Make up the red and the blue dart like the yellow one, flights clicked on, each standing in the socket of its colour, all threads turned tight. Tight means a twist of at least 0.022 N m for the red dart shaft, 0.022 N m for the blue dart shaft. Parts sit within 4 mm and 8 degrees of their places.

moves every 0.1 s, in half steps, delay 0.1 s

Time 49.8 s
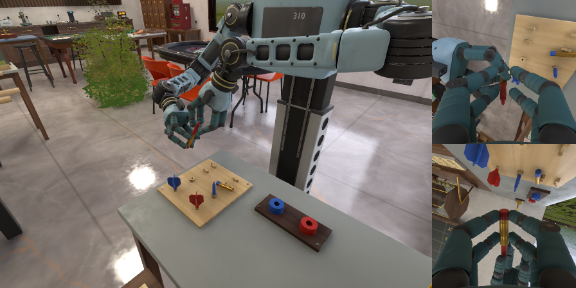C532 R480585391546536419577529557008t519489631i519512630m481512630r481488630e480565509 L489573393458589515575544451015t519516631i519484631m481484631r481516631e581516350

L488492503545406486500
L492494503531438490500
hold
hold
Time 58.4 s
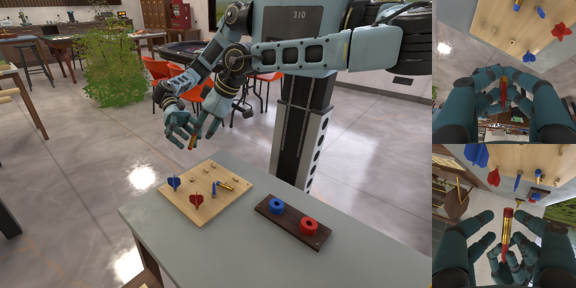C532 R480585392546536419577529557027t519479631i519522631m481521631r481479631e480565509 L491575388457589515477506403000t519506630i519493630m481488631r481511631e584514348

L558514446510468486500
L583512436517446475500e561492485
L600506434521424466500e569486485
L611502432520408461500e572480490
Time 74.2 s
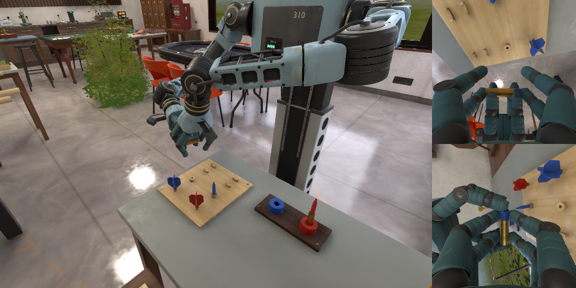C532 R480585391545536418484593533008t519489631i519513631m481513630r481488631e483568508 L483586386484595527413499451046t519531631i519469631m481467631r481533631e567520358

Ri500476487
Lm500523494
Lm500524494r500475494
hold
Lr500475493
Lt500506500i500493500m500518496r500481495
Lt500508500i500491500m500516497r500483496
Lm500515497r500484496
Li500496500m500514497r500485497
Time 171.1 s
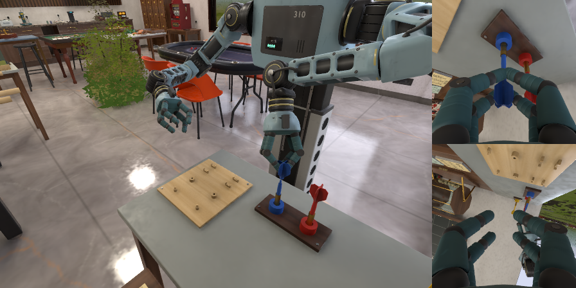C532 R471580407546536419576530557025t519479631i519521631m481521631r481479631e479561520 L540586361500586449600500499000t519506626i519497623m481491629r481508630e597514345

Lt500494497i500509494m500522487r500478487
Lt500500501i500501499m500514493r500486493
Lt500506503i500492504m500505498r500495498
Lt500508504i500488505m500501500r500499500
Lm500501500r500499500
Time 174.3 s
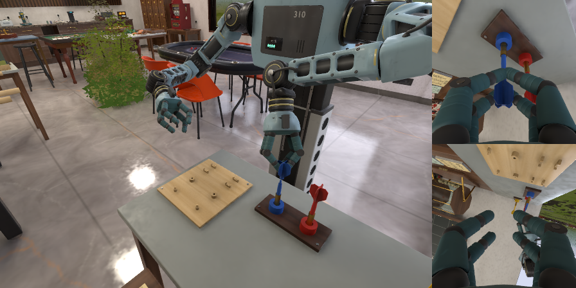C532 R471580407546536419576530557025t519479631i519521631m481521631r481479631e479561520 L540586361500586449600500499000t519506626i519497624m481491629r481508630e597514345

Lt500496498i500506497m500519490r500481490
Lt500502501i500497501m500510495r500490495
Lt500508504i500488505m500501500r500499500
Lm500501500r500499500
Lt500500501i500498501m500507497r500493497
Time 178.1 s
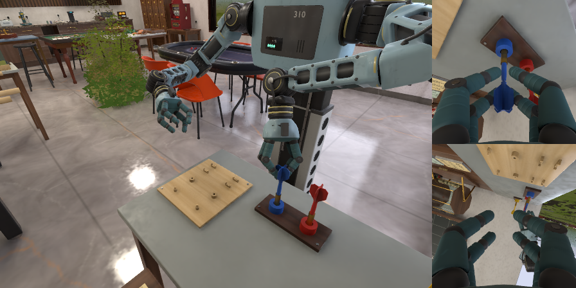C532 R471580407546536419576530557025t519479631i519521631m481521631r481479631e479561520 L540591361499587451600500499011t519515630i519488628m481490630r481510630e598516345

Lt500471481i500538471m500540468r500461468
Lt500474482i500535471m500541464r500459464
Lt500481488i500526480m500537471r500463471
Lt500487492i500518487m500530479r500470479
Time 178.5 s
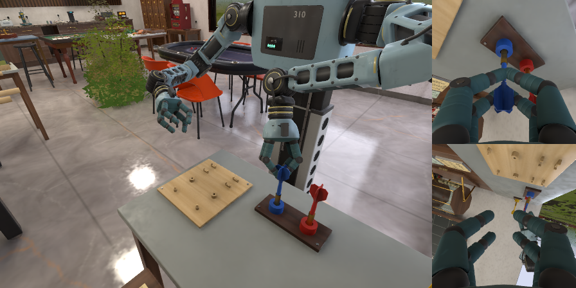C532 R471580407546536419576530557025t519479631i519521631m481521631r481479631e479561520 L540591361499587451600500499000t519506626i519498623m481491629r481508629e598516345

Lt500493496i500510494m500523487r500477487
Lt500499500i500502499m500515493r500485493
Lt500504503i500493504m500505498r500494498
Lt500508504i500488505m500501500r500499500
Lt500506503m500501500r500499500
Lt500492496i500510495m500517491r500483491
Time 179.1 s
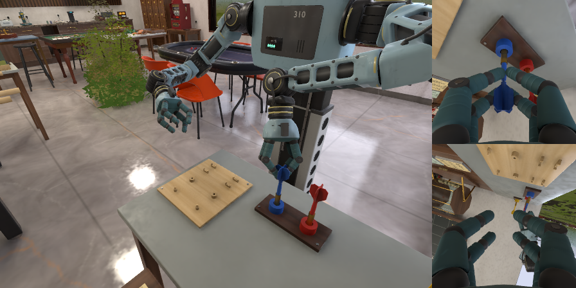C532 R471580407546536419576530557025t519479631i519521631m481521631r481479631e479561520 L540591361499587451600500499003t519511629i519492626m481490630r481509630e598516345

Lt500476486i500531479m500534477r500467477
Lt500470479i500539467m500542464r500459464
Lt500479485i500529475m500540467r500461467
Lt500485490i500522484m500534475r500466475
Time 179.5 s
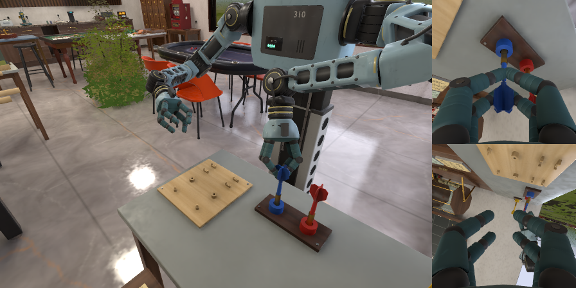C532 R471580407546536419576530557025t519479631i519521631m481521631r481479631e479561520 L540591361499587451600500499000t519506626i519497624m481491629r481508629e598516345

Lt500490494i500514491m500527483r500473483
Lt500496498i500506497m500519490r500481490
Lt500502501i500497501m500510495r500490495
Lt500508504i500488505m500501500r500499500
Lt500508504m500501500r500499500
Lt500501500i500498501m500507497r500493497
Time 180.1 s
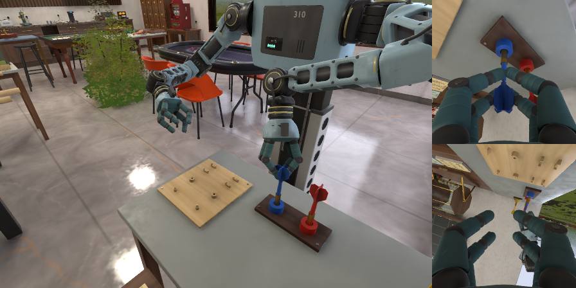C532 R471580407546536419576530557025t519479631i519521631m481521631r481479631e479561520 L540591361499587451600500499000t519509627i519495624m481490629r481509629e598516345

Lt500483491i500522487m500526484r500474484
Lt500471481i500538471m500539468r500461468
Lt500474482i500535471m500541464r500459464
Lt500481488i500526481m500537472r500463472
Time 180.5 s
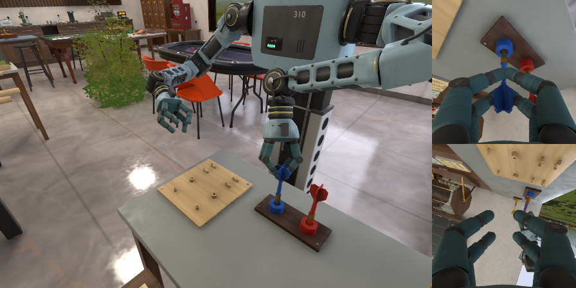C532 R471580407546536419576530557025t519479631i519521631m481521631r481479631e479561520 L540591361499587451600500499000t519506626i519497623m481491629r481508629e598516345

Lt500487492i500518488m500531479r500470479
Lt500492496i500510494m500523486r500477486
Lt500499500i500502499m500515493r500485493
Lt500505503i500493504m500506498r500495498
Lt500508504i500489505m500501500r500500501
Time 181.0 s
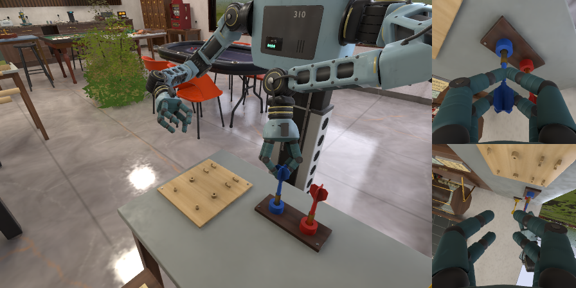C532 R471580407546536419576530557025t519479631i519521631m481521631r481479631e479561520 L540591361499587451600500499000t519508627i519496624m481490629r481509629e598516345

Lm500501500r500499500
Lt500492496i500510495m500517491r500483491
Lt500476486i500531479m500534477r500466476
Lt500470479i500539467m500542464r500459464
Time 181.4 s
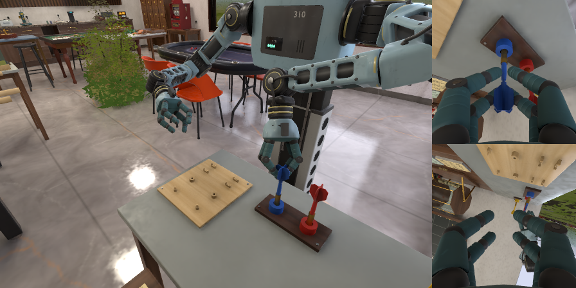C532 R471580407546536419576530557025t519479631i519521631m481521631r481479631e479561520 L540591361499587451600500499000t519509628i519494626m481490629r481509629e598516345

Lt500478484i500530474m500540465r500460465
Lt500483489i500523483m500535474r500465474
Lt500489494i500515490m500528482r500472482
Lt500495497i500507495m500521488r500479488
Lt500501500i500499500m500512494r500488494
Lt500507503i500490504m500502499r500497499
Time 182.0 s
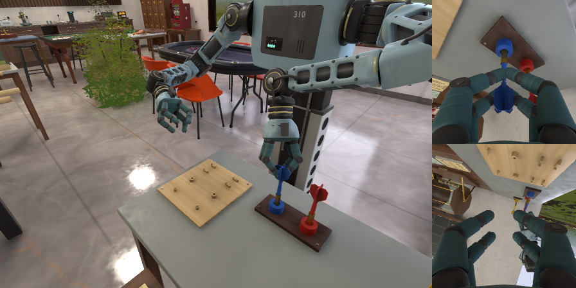C532 R471580407546536419576530557025t519479631i519521631m481521631r481479631e479561520 L540591361499587451600500499000t519507627i519497624m481491629r481509629e598516345

Lt500508504i500488505m500501500r500499500
Lt500504502i500493504m500503499r500497499
Lt500486494i500518491m500523488r500478488
Lt500473483i500536474m500537472r500463472
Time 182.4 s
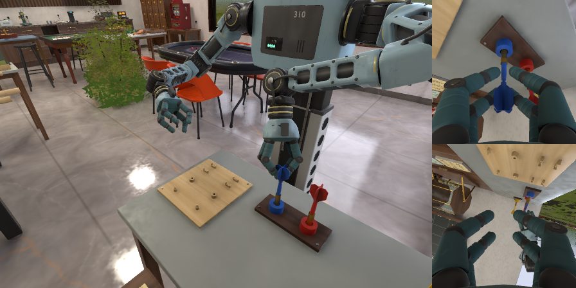C532 R471580407546536419576530557025t519479631i519521631m481521631r481479631e479561520 L540591361499587451600500499011t519514630i519487628m481489630r481510630e598516345

Lt500472480i500538468m500541464r500459464
Lt500479486i500528476m500539468r500461468
Lt500485491i500521484m500533476r500467476
Lt500491495i500514491m500526484r500474484
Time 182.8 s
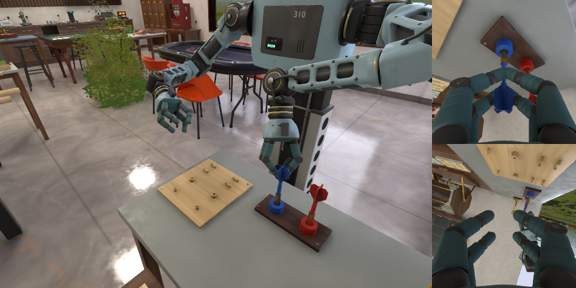C532 R471580407546536419576530557025t519479631i519521631m481521631r481479631e479561520 L540591361499587451600500499000t519507626i519497624m481491629r481508629e598516345

Lt500497498i500506496m500518490r500482490
Lt500503502i500497502m500509496r500491496
Lt500508504i500488505m500501500r500499500
Lm500501500r500499500
Lt500495498i500506497m500515493r500485493
Lt500478487i500529481m500532478r500468478
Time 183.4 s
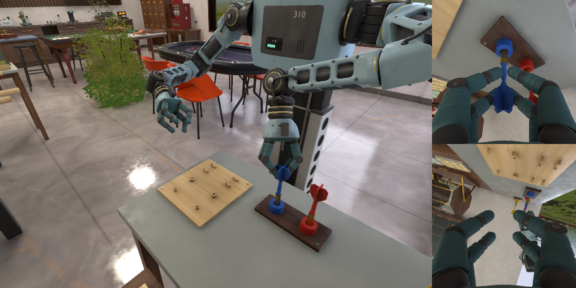C532 R471580407546536419576530557025t519479631i519521631m481521631r481479631e479561520 L540591361499587451600500499005t519512629i519491627m481490630r481509630e598516345

Lt500470479i500539467m500542464r500459464
Lt500479485i500529475m500540467r500461467
Lt500485490i500522484m500534475r500467475
Lt500490495i500514491m500527483r500473483
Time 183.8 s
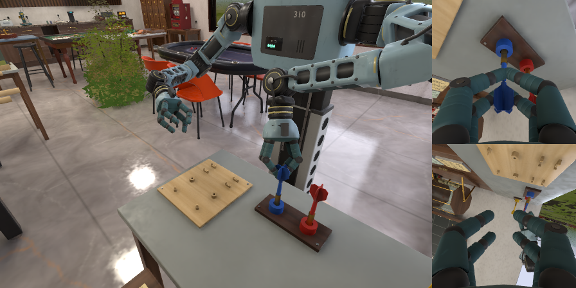C532 R471580407546536419576530557025t519479631i519521631m481521631r481479631e479561520 L540591361499587451600500499000t519506626i519497623m481491629r481508629e598516345

Lt500496498i500506497m500519490r500481490
Lt500502501i500497501m500510495r500490495
Lt500508504i500488505m500501500r500499500
Lt500508504m500501500r500499500
Lt500500501i500498501m500507497r500493497
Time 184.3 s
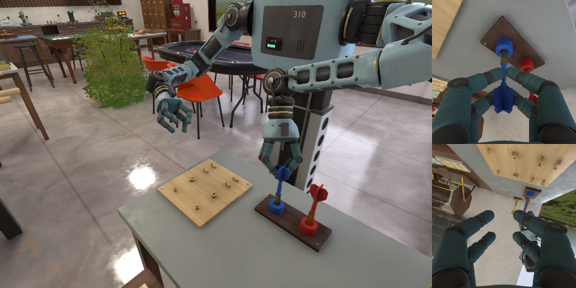C532 R471580407546536419576530557025t519479631i519521631m481521631r481479631e479561520 L540591361499587451600500499005t519512629i519491626m481490630r481509630e598516345

Lt500483491i500522487m500526484r500474484
Lt500471481i500538471m500539468r500461468
Lt500474481i500535471m500541464r500459464
Lt500481487i500526480m500537471r500463470
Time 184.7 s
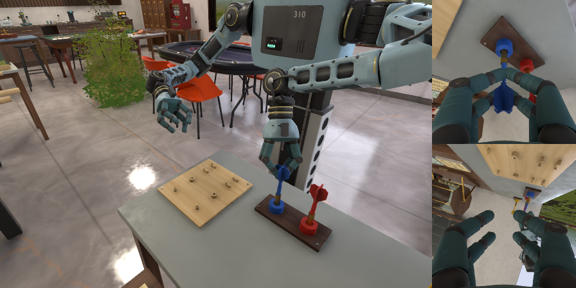C532 R471580407546536419576530557025t519479631i519521631m481521631r481479631e479561520 L540591361499587451600500499000t519506626i519497623m481491629r481508629e598516345

Lt500485490i500521484m500534475r500467475
Lt500501499i500503498m500516491r500485491
Lt500520504i500478506m500491500r500510500
Lt500527505i500468507m500481502r500520502
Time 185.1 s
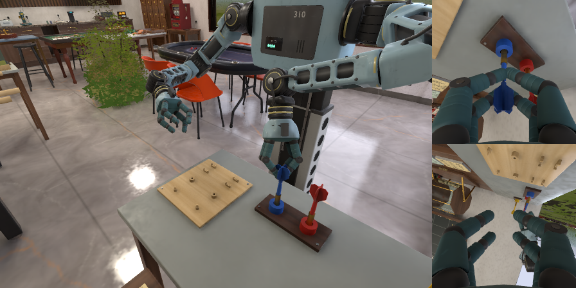C532 R471580407546536419576530557025t519479631i519521631m481521631r481479631e479561520 L540591361499587451600500499000t519509627i519497623m481491629r481509629e598516345

Lt500522504i500472506m500479502r500522502
Lt500510501i500485503r500516502
L503498501503502501500t500501500i500496501m500494501r500506501
L503498501510500501500t500498500m500499500
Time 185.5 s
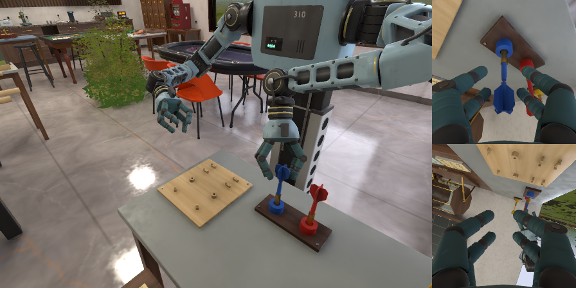C532 R471580407546536419576530557025t519479631i519521631m481521631r481479631e479561520 L540591361499587451600500499048t519532631i519469630m481471631r481529631e598516345

L502498499522500501500i500501500m500501500r500499500
L501498497535500499500t500498500
L502498496547500499500i500502500
L502498496554500499500
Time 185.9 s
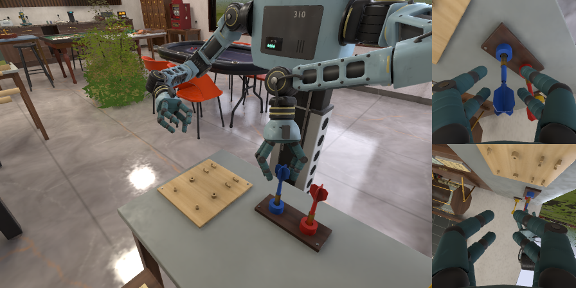C532 R471580407546536419576530557025t519479631i519521631m481521631r481479631e479560520 L540591361500593464600500499045t519530631i519469631m481471631r481529631e602516345

L501500494553500502500t500499500e543494501
L500508496549500502500
L500520496536500501500t500499500
L501538494522500501500t500499500i500501501
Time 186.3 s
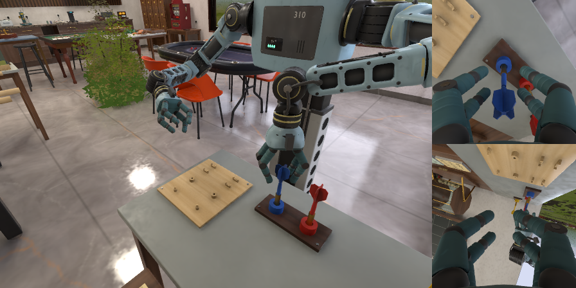C532 R471580407546536419576530557025t519479631i519521631m481521631r481479631e479561520 L540592361500600493600500499043t519529631i519471631m481472631r481529631e610515345

L503548493
L502552496503500501500
L503548498i500501500
L502542499
